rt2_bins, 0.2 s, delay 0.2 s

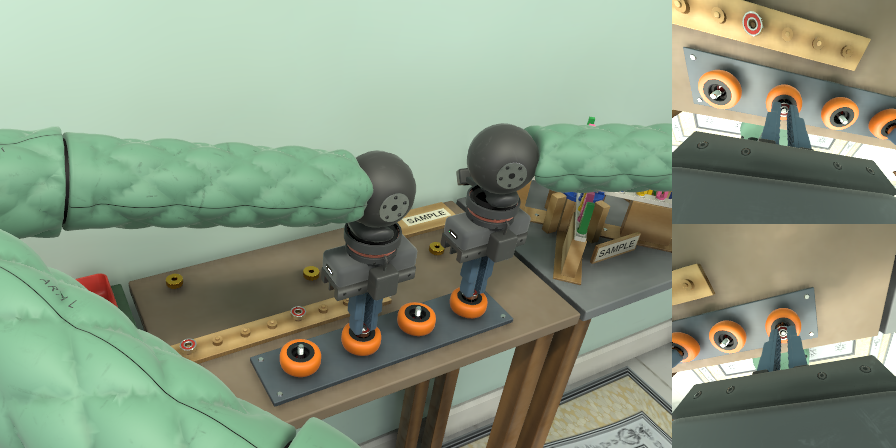R 629 71 58, 0 0 -100, 38 -93 0, 11. L 561 239 55, 0 0 -100, 37 -93 0, 11. Camera -78 365 667, 81 -10 -57, -9 -99 6

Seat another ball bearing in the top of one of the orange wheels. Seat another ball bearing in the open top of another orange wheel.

0 128 128 124 128 128 128 230 127 128 125 128 128 128 230
